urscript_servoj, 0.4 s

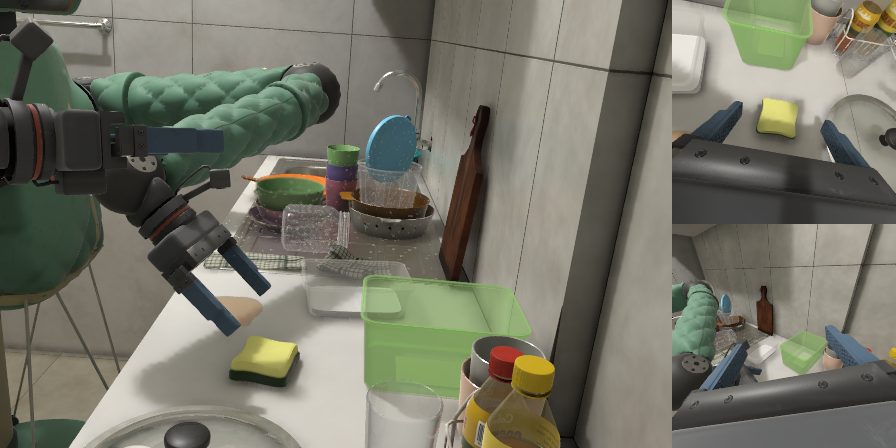R joints 15 42 49 131 -79 83 -22, 502 -527 305, 76 64 -7, 64 -74 22, 110. L joints 100 -14 -94 103 -127 96 108, 551 -418 90, 72 -13 -68, -17 -99 1, 110. Torso joints 462. Camera 663 -1114 423, -1 95 -31, 100 3 7
servoj([0.2652, 0.7310, 0.8606, 2.2816, -1.3764, 1.4424, -0.3833]) # right
rq_move(0) # right
servoj([1.7501, -0.2431, -1.6336, 1.7989, -2.2197, 1.6746, 1.8830]) # left
rq_move(0) # left
set_torso([0.462])

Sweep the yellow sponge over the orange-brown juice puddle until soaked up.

servoj([1.7443, -0.2523, -1.6465, 1.7910, -2.2172, 1.6895, 1.8936]) # left
